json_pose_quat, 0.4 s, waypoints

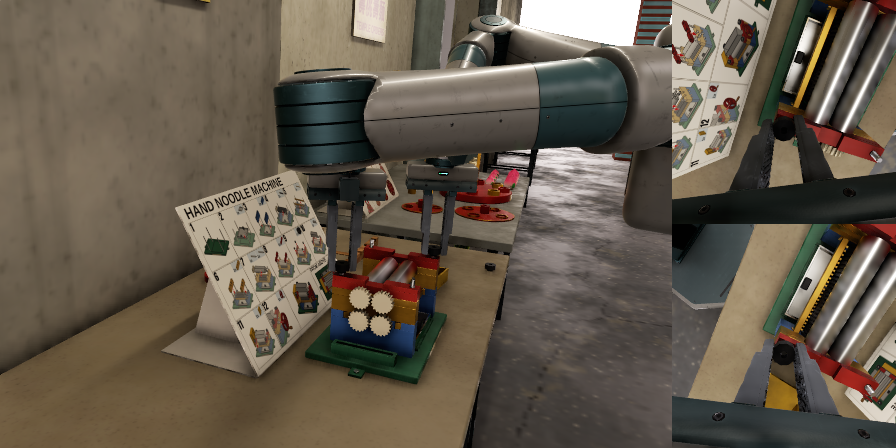R 442 79 160, 0 0 -100, 84 55 0, 25. L 521 279 160, 0 0 -100, -73 -68 0, 25. Base. Camera 8 1020 483, 56 -78 -27, -80 -59 5
{"right": {"position": [0.442, 0.079, 0.160], "rotation": [0.001, -0.476, -0.880, 0.001], "gripper": 0.025}, "left": {"position": [0.521, 0.279, 0.160], "rotation": [0.001, 0.917, -0.399, 0.000], "gripper": 0.025}, "base": [0.000, 0.000, 0.000]}

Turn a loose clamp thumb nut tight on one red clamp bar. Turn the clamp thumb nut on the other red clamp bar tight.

{"right": {"rotation": [0.000, -0.208, -0.978, 0.001], "gripper": 0.036}, "left": {"position": [0.520, 0.280, 0.161], "rotation": [0.001, 0.918, -0.398, -0.001], "gripper": 0.036}, "base": [0.000, 0.000, -0.001]}
